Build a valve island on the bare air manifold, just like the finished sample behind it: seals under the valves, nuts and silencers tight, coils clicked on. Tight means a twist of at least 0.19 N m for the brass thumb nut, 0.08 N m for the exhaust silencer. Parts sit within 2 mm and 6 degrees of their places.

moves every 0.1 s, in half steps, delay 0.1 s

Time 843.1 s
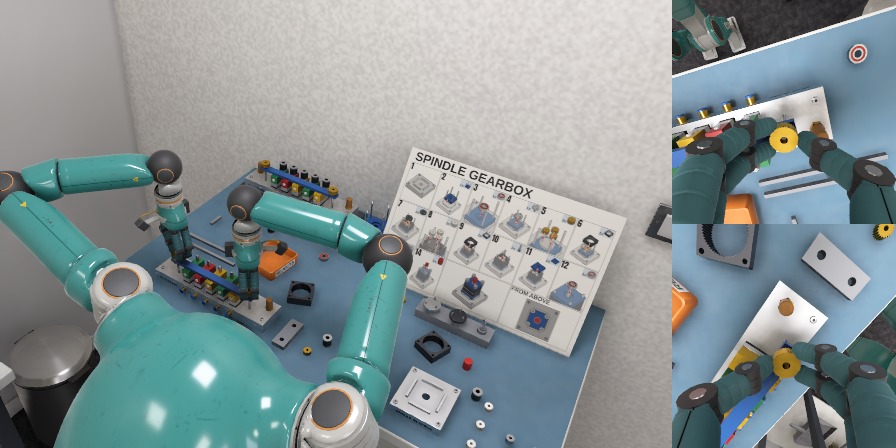C539 R463735479500600500491500400015t500484645i512515646m488516646e532682450 L418735507500600499454501589015t500519645i512486647m488486647e348680482

R500498500502618501500i500492497e500478494 L500500500503620499500t500489496i500512495m500510496
R501498498500620500500m500492497 L500500500502620501500
R501498498499620502500e499474493 L502500501500620500500m500509497
R500498500500618500500 L502500501501620498500i500511496e501502503
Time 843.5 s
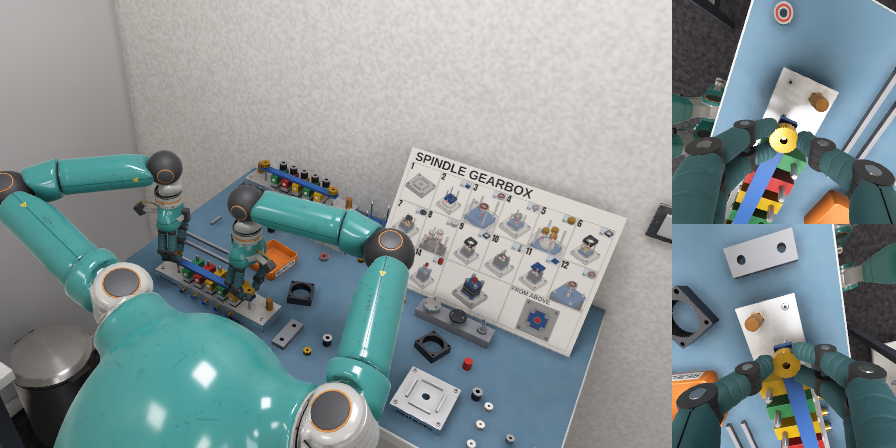C539 R464736479500600500424500435014t500484645i512515646m488515646e532679450 L418735506500600500529500596014t500518645i512486647m488487646e348680482

R501498498500618500500 L502498501501618498500
R499498497502618501500 L502498501503618499500
R498498499502618501500e496470490 L502500501503618499500
R498498499499620502500 L502500501503620499500
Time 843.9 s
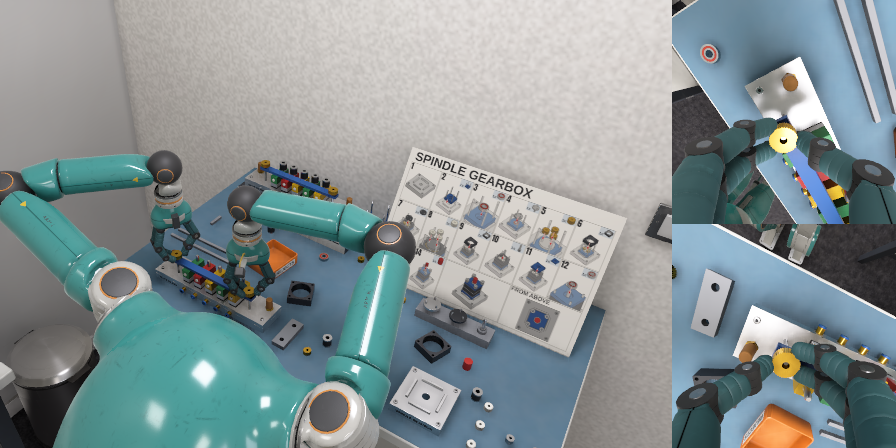C539 R464736479501600500404500528014t500483645i512514646m488515646e531671447 L418735506500600500596500527014t500518645i512486647m488487647e348680482

R498498499499620502500 L502498501500618500500
R498498499500620500500e492468488 L502498501500620500500
R498498499502618501500 L503500499501620498500e499506502
R496498499502618501500 L503498499501620498500
